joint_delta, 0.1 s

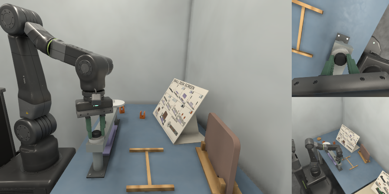R joints 18 9 98 0 74 47, 369 -168 147, 0 0 -100, -91 -42 0, 30. Torso joints 257. Base. Camera 507 -652 405, 6 97 -25, 100 -6 3

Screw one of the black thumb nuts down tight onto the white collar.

R497501500495500774492 B500500500
